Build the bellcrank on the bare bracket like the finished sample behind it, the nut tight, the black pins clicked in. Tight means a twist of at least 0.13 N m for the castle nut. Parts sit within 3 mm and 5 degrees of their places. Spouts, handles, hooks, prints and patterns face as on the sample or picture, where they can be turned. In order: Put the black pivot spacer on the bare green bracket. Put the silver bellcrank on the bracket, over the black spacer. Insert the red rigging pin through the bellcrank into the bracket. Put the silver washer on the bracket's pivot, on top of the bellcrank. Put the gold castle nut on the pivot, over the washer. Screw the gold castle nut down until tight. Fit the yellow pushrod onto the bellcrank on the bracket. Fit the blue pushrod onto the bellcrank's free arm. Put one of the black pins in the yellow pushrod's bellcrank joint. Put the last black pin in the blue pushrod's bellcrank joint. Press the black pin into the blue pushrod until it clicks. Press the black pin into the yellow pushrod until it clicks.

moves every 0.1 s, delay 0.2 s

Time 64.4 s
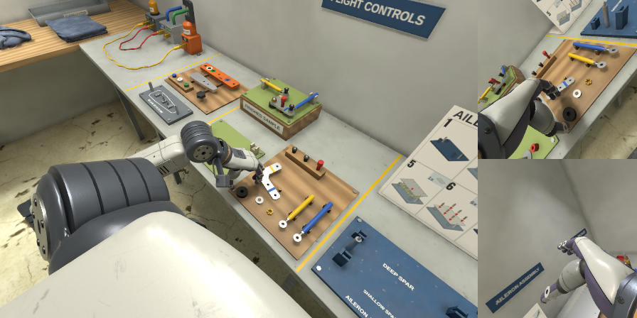C550 R650519220559526577580464451096t515488623i521606624m504606625r487607622l472604602e608591159 L504637343500600500407500464060t515491624i524416626m506416625r490460567l479461560e407606305 E549550

hold
hold
hold
L498505500t500495500i500505500m500505500
L497511499499501499500
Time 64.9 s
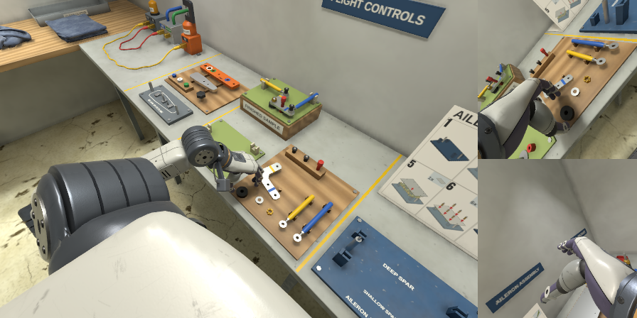C550 R650519220559526577580464451096t515488623i521606624m504606625r487607622l472604602e608591159 L504641343500600500407500463060t515491624i524416626m506416625r490460567l479461560e407608303 E549550

L497515499t500495500i500505500m500505500
L498514499t500496500i500505500m500505500
L499512500t500496500i500505500m500505500
L499510500t500496500i500505500m500505500
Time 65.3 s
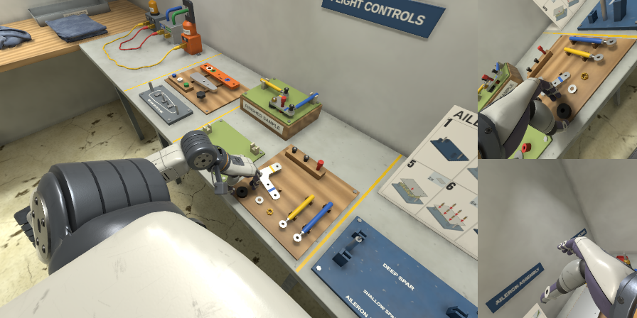C550 R650519220559526577580464451096t515488623i521606624m504606625r487607622l472604602e608591159 L503645343501600499407500464050t515486624i524421626m506421625r490460567l479461560e407608301 E549550

L500506500t500496500i500506500m500505500
Lt500496500i500506500m500505500
Lt500496500i500506500m500505500
Lt500496500i500506500m500505500
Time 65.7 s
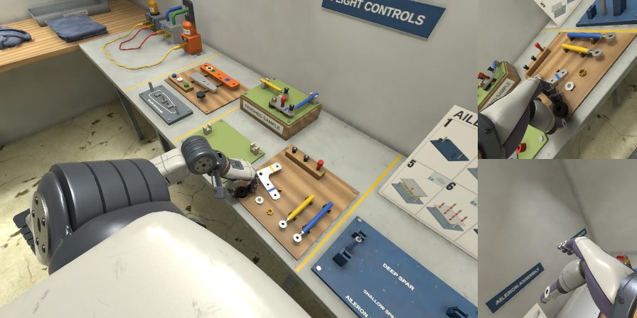C550 R650519220559526577580464451096t515488623i521606624m504606625r487607622l472604602e608591159 L503648343501600499407500464041t515482624i524427626m506426625r490460567l479461560e406608299 E549550

Lt500496500i500506500m500505500
Lt499500500i500501500m500505500
Lt500497499i500503499m500501499
Lt501489498i499505498m500503498r500500498l500500498
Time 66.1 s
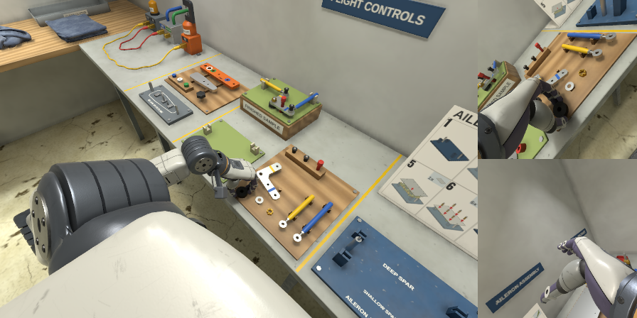C550 R650519220559526577580464451096t515488623i521606624m504606625r487607622l472604602e608591159 L503648343501600499407500464031t515479625i524433626m506432626r490460567l479461560e406608299 E549550

Lt501482496i499508498m500506497r500500497l501500497
Lt502481496i499509498m500507498
Lm500508498r500500497l501499497
Lt502485497i499508498m500507498r500500497
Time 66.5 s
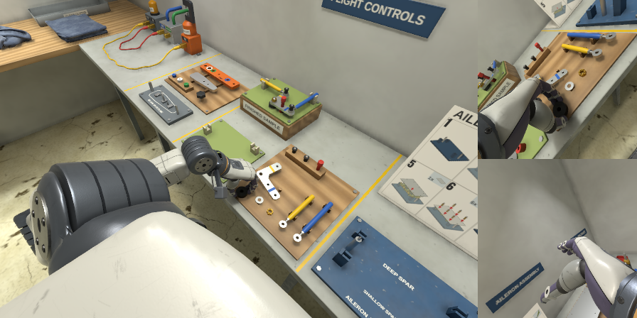C550 R650519220559526577580464451096t515488623i521606624m504606625r487607622l472604602e608591159 L503648343501600499407500464030t515478624i524434625m506433625r490460565l479461558e407608299 E549550

Lt501488497i499507498m500506498l500500498
L500496500r500500497l500500498
L500490500l500500498
L498482503500502500500r500500497l500499498
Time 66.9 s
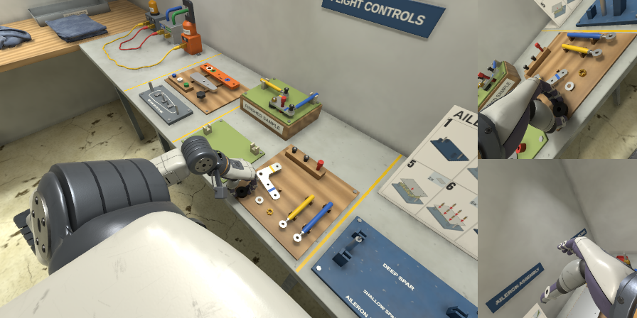C550 R650519220559526577580464451096t515488623i521606624m504606625r487607622l472604602e608591159 L503648343501600499407500464029t515477624i524434625m507433625r490460561l479460555e406608299 E549550

L494477508500504500500
L487476518500508501500t502487498r500499498l500499498
L478479529500511501500e489477519
L472483539500514500500t502487498m499506498r500499498e491478517
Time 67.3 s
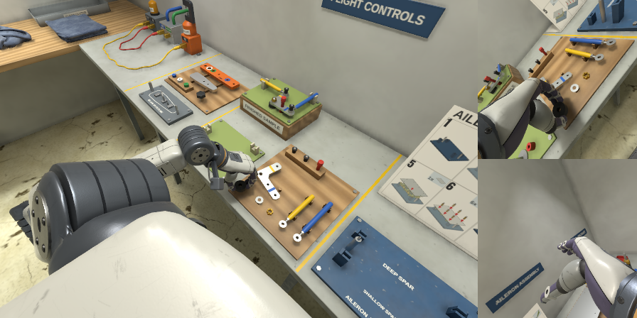C550 R650519220559526577580464451096t515488623i521606624m504606625r487607622l472604602e608591159 L501641345501600499405500468029t515477624i524435625m507433625r490460558l479460553e405606303 E549550

L469488542500515499500i499505499r499499499l500499499
L468493544500515500500t501486497i498506499m499507498
L468497543500515500500t501484496i498507498r499498499
L470499542500514500500t501482496i498509498m500508497
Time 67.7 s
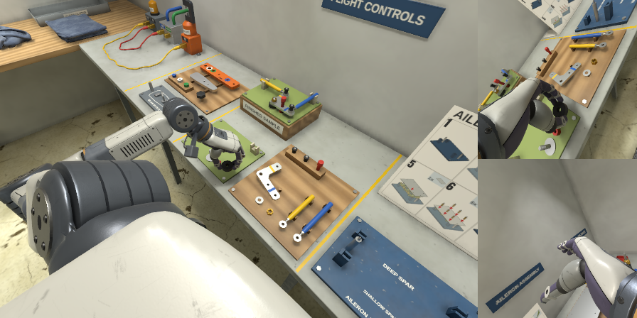C550 R650519220559526577580464451096t515488623i521606624m504606625r487607622l472604602e608591159 L490635360501600499401500486028t516477624i524434625m506433625r490459557l478459551e402597310 E549550

L473501536500512500500
L479504527500509500500t501483496
L488507516t501486497i499507498
L495507507501501501500t501488497i500506498m500506498
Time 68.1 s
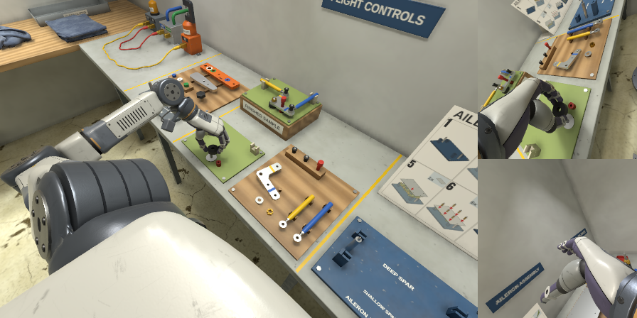C550 R650520220559526577580464451096t515488623i521606624m504606625r487607622l472604602e608591159 L478634376501600499400501505028t516477624i523434626m506433625r490457556l478458551e403592317 E549550

L498504502
hold
hold
hold
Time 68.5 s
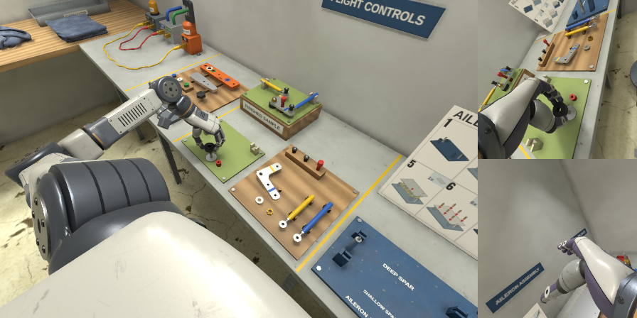C550 R650520220559526577580464451096t515488623i521606624m504606625r487607622l472604602e608591159 L476636379500600500400500507028t516477624i524435625m506433625r490457556l478458551e404592319 E549550

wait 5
L501501500
L501504499
L501505499499500499500
L501506499
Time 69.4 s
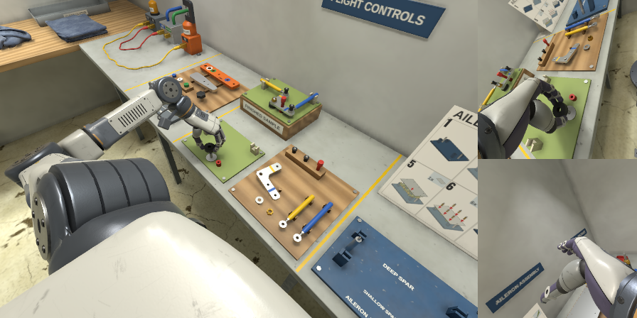C550 R650520220559526577580464451096t515488623i521606624m504606625r487607622l472604602e608591159 L476637379500600500400500507028t516477624i524435625m506433625r490457556l478458551e404592319 E549550

L501506500
L500506500
L500506500
L500506500
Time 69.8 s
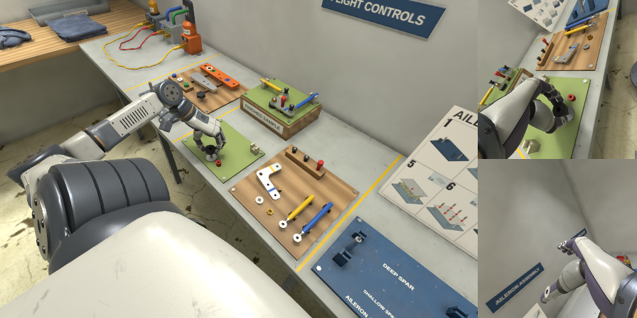C550 R650519220559526577580464451096t515488623i521606624m504606625r487607622l472604602e608591159 L477639379501600499400501507028t516477624i524435625m506433625r490457556l478458551e404593319 E549550

L500506500
L500506500
L500506500
L500506500
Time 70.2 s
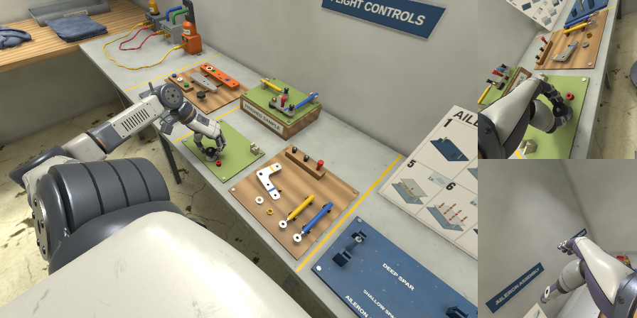C550 R650520220559526577580464451096t515488623i521606624m504606625r487607622l472604602e608591159 L477641379501600499400501507028t516477624i524435625m506433625r490457556l478458551e405594319 E549550

L500506500
L500506500
L500506500
L500506500
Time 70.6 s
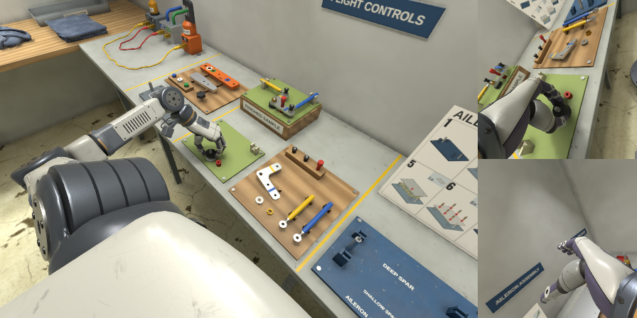C550 R650520220559526577580464451096t515488623i521606624m504606625r487607622l472604602e608591159 L477644379501600499400501507028t516477624i524435625m506433625r490457556l478458551e405594319 E549550

L500506499
L500506499t500488498
hold
hold
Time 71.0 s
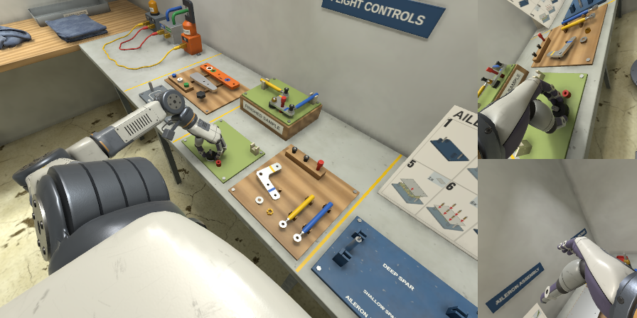C550 R650520220559526577580464451096t515488623i521606624m504606625r487607622l472604602e608591159 L477647378501600499400501507028t516477624i524435625m506433625r490457556l478458551e405595318 E549550

L500500500
hold
Li499505499m500505498
Lt500494499i499502499m500503499
L500499500t500501500i500499500m500499500
Lt500503500i500498500m500498500
L500498500t500504500i500496500m500496500
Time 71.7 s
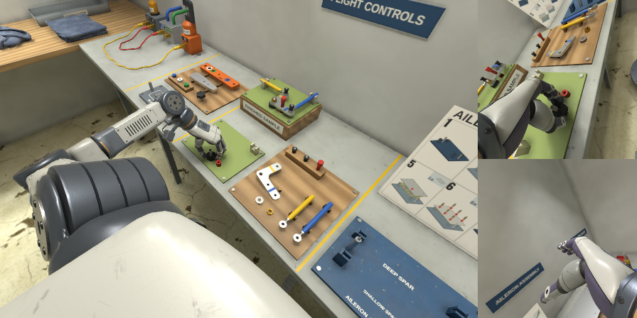C550 R650520220559526577580464451096t515488623i521606624m504606625r487607622l472604602e608591159 L477647378501600499400501507029t515478625i524434625m506433625r490457556l478458551e406596318 E549550

L500495500t500511500i500486500m500487500r500501502l500501502
L500489500t500513500i500482500m500484500r500501504l501502503
L501483500t500510500r501503505l501502506
L502478499t500504500r500501506l500500504
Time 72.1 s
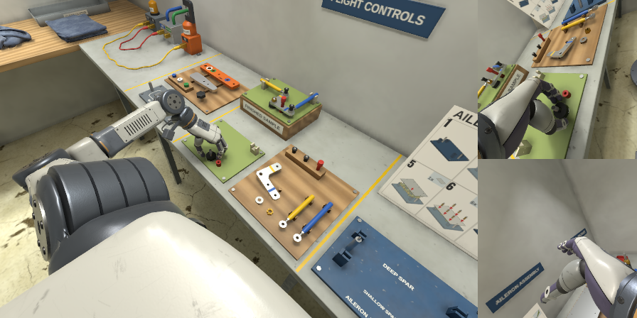C550 R650520220559526577580464451096t515488623i521606624m504606625r487607622l472604602e608591159 L477646378501600499400501507046t515485625i524425625m506424625r490458557l478459552e405595318 E549550

L511475495501502501500r500500504l500501503e497489507
L524473489503504503500r500499503l500500502e499485513
L536476482504505504500r500500502
L544483479504505504500r500500502l501500502
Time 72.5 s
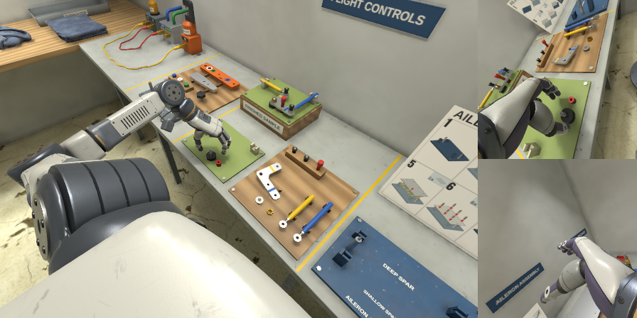C550 R650519220559526577580464451096t515488623i521606624m504606625r487607622l472604602e608591159 L480637377500600500400500509062t515492625i524415625m506415625r490459563l478460557e404592319 E549550

L549490476503505503500
L550495476503505503500r500501501
L548500477504505503500
L545505479504505503500
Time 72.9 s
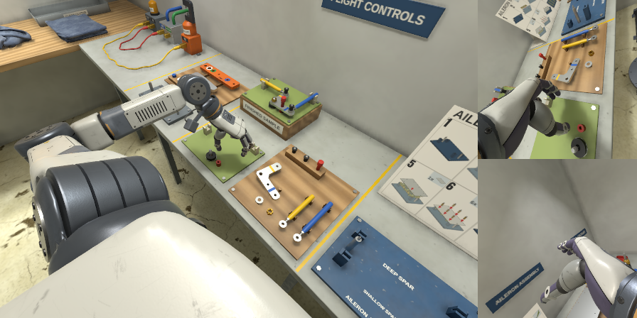C550 R650519220559526577580464451096t515488623i521606624m504606625r487607622l472604602e608591159 L497630368494600505401494515062t515492625i524415625m506415625r490459565l479461559e407586328 E549550

L541509480503505503500e529510521
L536514482503504502500e531530510
L530518485502503501500
L517518492501502501500
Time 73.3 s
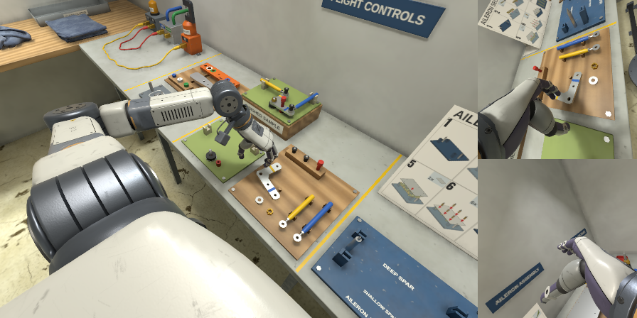C550 R650519220559526577580464451096t515488623i521606624m504606625r487607622l472604602e608591159 L514632360490599511403487522062t515492625i524415625m506415625r490460566l479461559e416581340 E549550

L506514497
L501508500
hold
hold
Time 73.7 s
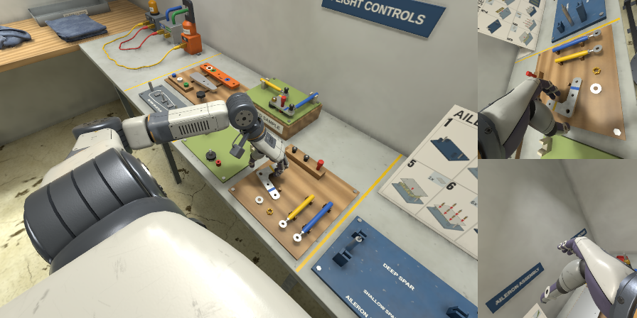C550 R650519220559526577580464451096t515488623i521606624m504606625r487607622l472604602e608591159 L520639357488599513404486524062t515492625i524415625m506415625r490460566l479461559e424591340 E549550

hold
L500507498499501500500t500496500i500505500m500505500
L500514497
L499517498499501500500t500496500i500505500m500505500
L499515500t500496500i500505500m500505500
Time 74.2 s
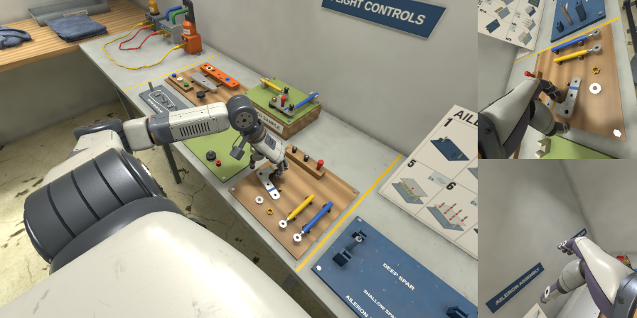C550 R650519220559526577580464451096t515488623i521606624m504606625r487607622l472604602e608591159 L520641357489599512404486525058t515490625i524417625m506417625r490460566l479461559e424592340 E549550

L499510500t500496500i500505500m500505500
Li500505500m500505500
Lt500496500i500505500m500505500
Lt500496500i500505500m500505500
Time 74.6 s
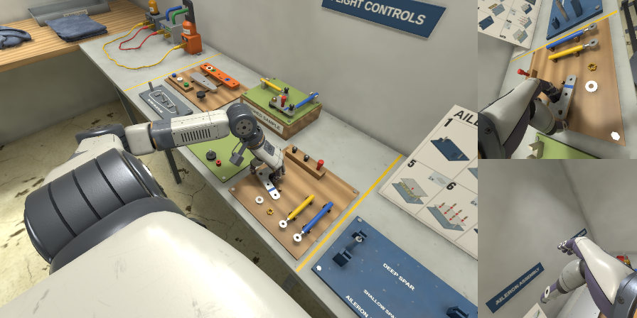C550 R650519220559526577580464451096t515488623i521606624m504606625r487607622l472604602e608591159 L520646356489599512404486525047t515486625i524423625m506423625r490460566l479461559e424594339 E549550

Lt500496500i500505500m500505500
Lt500495499i499502499m500502499
Lt501484497i499506499m500506498r500499498l500500499
Lt502473493i499511497m500510496r500500497l500500497
Lt502471492i499513497m499513495
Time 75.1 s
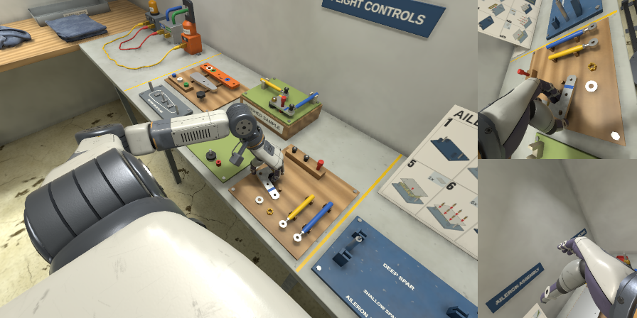C550 R650519220559526577580464451096t515488623i521606624m504606625r487607622l472604602e608591159 L520646356489599512404486525041t515484625i524428625m506428626r490460566l479461559e424594339 E549550

Lt502472492i499515496m499515495r500500497
Li499515497r500500497l501499498
Ll501499498
Lr500500497l501499498
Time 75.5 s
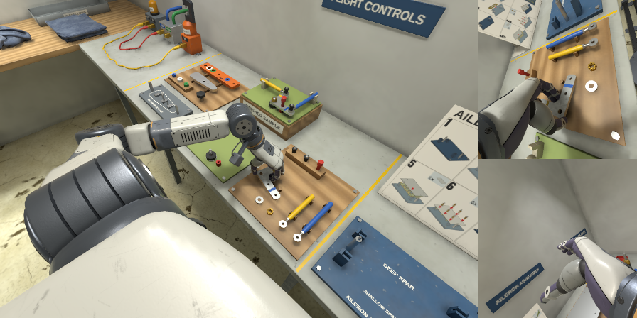C550 R650519220559526577580464451096t515488623i521606624m504606625r487607622l472604602e608591159 L520646356489599512404486525037t515480624i523429625m507428625r490460562l479461556e424594339 E549550

L500496500l500500498
L500489500
L496483503499499500500t503472492r500499498l500500498
L488480507499498499500
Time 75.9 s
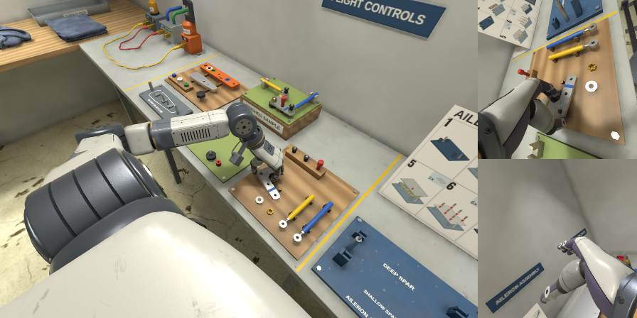C550 R650519220559526577580464451096t515488623i521606624m504606625r487607622l472604602e608591159 L520645356489599512404486525037t515480624i523429625m507428625r490460559l479460553e424594339 E549550

L475482513498496498500
L464485518497495497500r500499498l500499499e468466493
L458490522497494496500e469484481
L454493525497494496500e472504471
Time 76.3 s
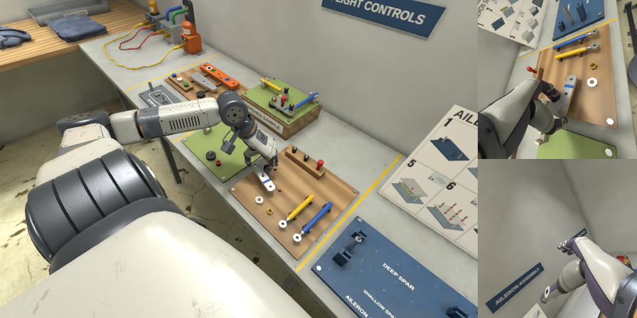C550 R650519220559526577580464451096t515488623i521606624m504606625r487607622l472604602e607591159 L513638360490599509403488522037t515480624i523429625m507428625r490459558l479459552e419586340 E549550

L451496526497493496500r499498499
L451498527497493496500
L453500525497494496500
L458501522497495497500
